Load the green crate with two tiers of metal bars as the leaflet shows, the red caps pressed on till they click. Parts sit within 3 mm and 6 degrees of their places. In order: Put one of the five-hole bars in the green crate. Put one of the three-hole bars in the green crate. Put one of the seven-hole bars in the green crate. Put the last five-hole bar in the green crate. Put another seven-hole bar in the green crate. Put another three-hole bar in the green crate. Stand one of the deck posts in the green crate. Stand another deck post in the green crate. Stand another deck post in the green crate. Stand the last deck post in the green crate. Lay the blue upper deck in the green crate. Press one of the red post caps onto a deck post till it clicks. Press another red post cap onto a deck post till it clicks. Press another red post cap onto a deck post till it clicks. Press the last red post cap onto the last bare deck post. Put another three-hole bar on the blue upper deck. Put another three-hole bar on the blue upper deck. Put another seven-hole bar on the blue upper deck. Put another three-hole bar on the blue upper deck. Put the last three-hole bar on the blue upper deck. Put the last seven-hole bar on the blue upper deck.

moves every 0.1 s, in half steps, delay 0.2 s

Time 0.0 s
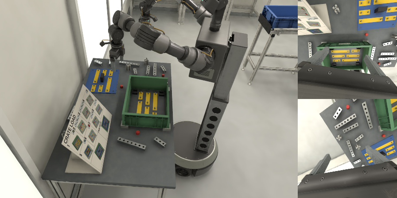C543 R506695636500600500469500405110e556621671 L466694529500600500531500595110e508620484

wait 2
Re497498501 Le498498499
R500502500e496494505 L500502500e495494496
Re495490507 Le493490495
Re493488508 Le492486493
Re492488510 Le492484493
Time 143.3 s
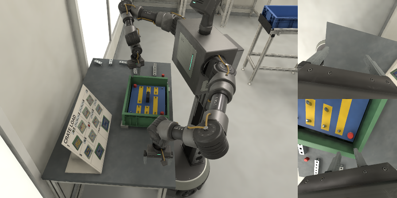C543 R492738564500600500412500453040e475641615 L526747394500600500400500503110e563645358

hold
B499500497
B497500487
B495500472
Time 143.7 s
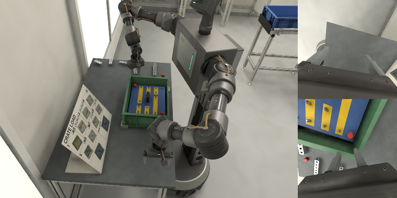C543 R492738564500600500412500453040e475641614 L526747394500600500400500503110e563645358

R500500504498502499500 L498498504 B492500458
R501500507 B489501446
B487501437
L501498503 B486501430
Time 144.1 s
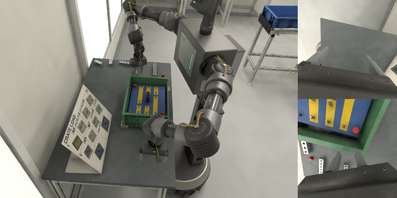C543 R499738574500600500407500463040e491641629 L518747402500600500401500512110e548645363

B485501428
B485501427
L500500500 B486501430
B487501434
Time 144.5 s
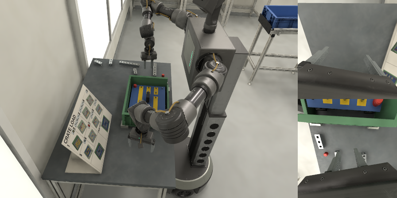C543 R521738594500600500401500483040e524641650 L502747422500600500406500533110e523645378

B488501444
L501500498 B490500455
B494500469
L500502496 B497500482
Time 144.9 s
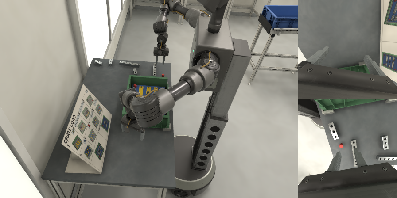C543 R542738607500600499400500502040e554641661 L492747442500600500413500550110e505645394

R495500496
L499502497
hold
hold
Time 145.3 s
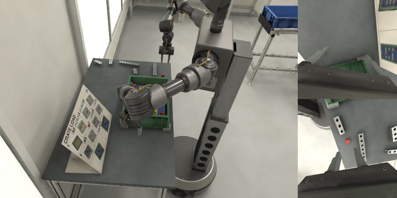C543 R547738609500600500400500506040e559641662 L490747447500600500416500554110e502645396

hold
R502508501
R500518500
R500536500
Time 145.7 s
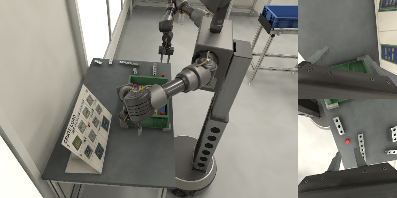C543 R547738609500600500400500506040e559641662 L490747446500600500416500554110e502645396

R500550500
R500568500
R500576500
R502574501
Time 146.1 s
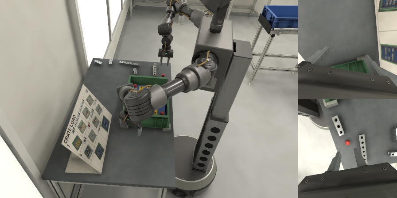C543 R547745609500600500400500506040e558647662 L490747446500600500416500554110e502645396

R502560501e501538498
R500540500e500526496
R500522500e501514498
R500510500e503510499
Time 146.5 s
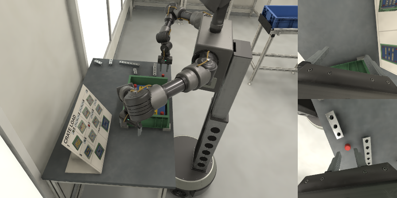C543 R547761609500600500400500506040e558659661 L490747446500600500416500554110e502645396

R500504500
hold
hold
R500506500
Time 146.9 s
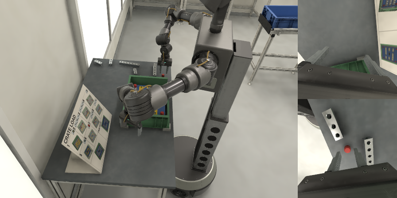C543 R547763609500600500400500506040e558661661 L490747446500600500416500554110e502646396

R500514500
R500526500
R500534500
R500530500
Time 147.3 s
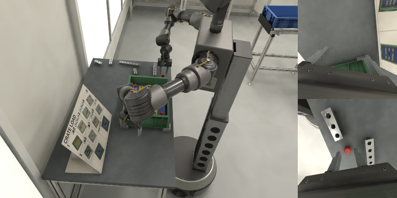C543 R547766609500600500400500506040e559663660 L490747446500600500416500554110e502646396

R500522500
R500510500
hold
hold
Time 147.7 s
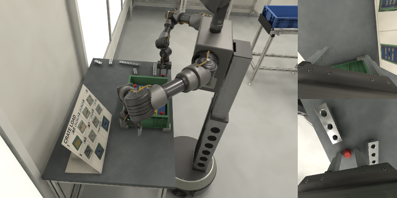C543 R547771609500600500400500506040e559667659 L490747446500600500416500554110e502646396

R500500500500500500460
hold
hold
hold
R502498501
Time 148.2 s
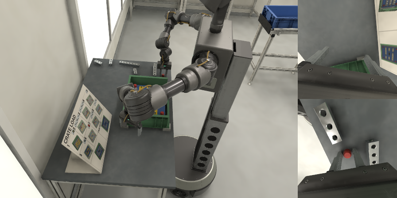C543 R547771609500600500400500506023e559667660 L490747446500600500416500554110e502646396

R502490501
R500480500
R500466500
R500458500
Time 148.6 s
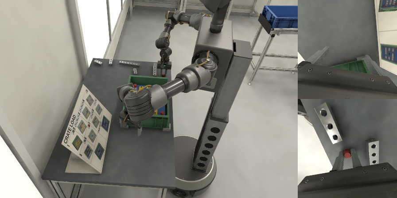C543 R547770610500600500400500506023e559665660 L490747446500600500416500554110e502646396

R500462500
R500474500
R500486500
hold
